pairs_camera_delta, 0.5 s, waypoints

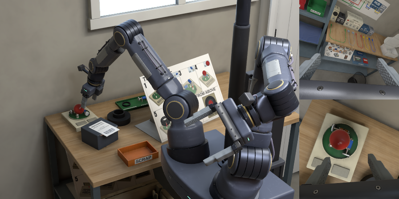R -279 9 2293, -27 70 66, 53 -46 71, 72. L 120 101 1216, -88 47 8, -35 -75 57, 110. Base. Camera 1172, 0 -89 -46

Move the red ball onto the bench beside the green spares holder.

R: position x=-35 y=+2 z=-1 rotation rx=-0.7 ry=+4.7 rz=+9.0 | L: position x=+0 y=+0 z=+0 rotation rx=+0.0 ry=+0.0 rz=+0.0 | base forward=+0 left=+0 turn_left=+0.0
